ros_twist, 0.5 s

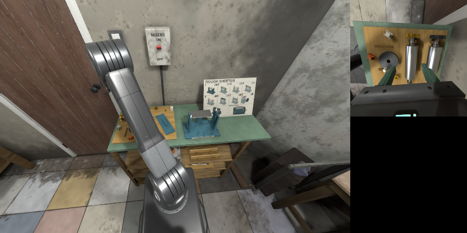R 578 261 149, 0 0 -100, 99 13 0, 70. Base. Head -5 44. Camera -87 -6 684, 71 -7 -70, -9 -100 0

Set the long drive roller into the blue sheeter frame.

twist: {linear: {x: 0.021, y: 0.030, z: -0.024}, angular: {x: 0.00, y: 0.00, z: -0.21}}
gripper: {position: 0.070}
cmd_vel: {linear: {x: 0.000, y: 0.000}, angular: {z: 0.000}}
head: {pan: 0.00, tilt: 0.00}
